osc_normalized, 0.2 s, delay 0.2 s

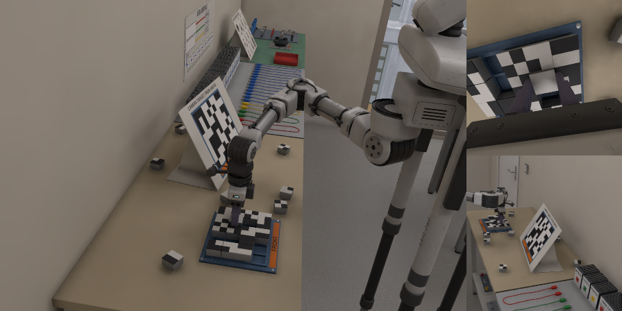R 628 56 52, 0 0 -100, -1 -100 0, 40. Base. Camera 546 1118 818, 9 -88 -47, -99 -14 7

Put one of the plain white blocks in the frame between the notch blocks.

[0.000, 0.000, 0.000, 0.000, 0.000, 0.000, 0.01, 0.000, 0.000, 0.000]
